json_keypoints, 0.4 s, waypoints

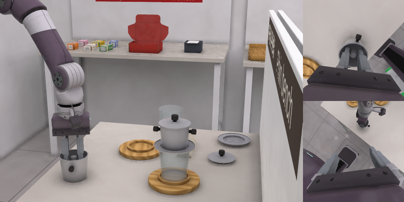R 310 -120 329, 27 34 -90, 73 -69 -5, 94. L 507 -23 57, 1 0 -100, -95 -31 -1, 27. Base. Camera 902 -1002 521, -18 94 -28, 98 18 0
{"right": {"points": [278.4, -161.2, 436.6, 268.8, -80.9, 331.2, 351.7, -159.0, 325.8]}, "left": {"points": [506.7, -23.7, 177.3, 485.3, -30.4, 57.1, 529.6, -16.2, 57.4]}, "base": [0.0, 0.0, 0.000]}

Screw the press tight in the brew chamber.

{"right": {"points": [278.1, -161.1, 436.6, 268.7, -80.8, 331.2, 351.6, -158.9, 325.9]}, "left": {"points": [506.7, -23.7, 177.0, 497.8, -26.2, 57.0, 516.9, -20.3, 57.1]}}
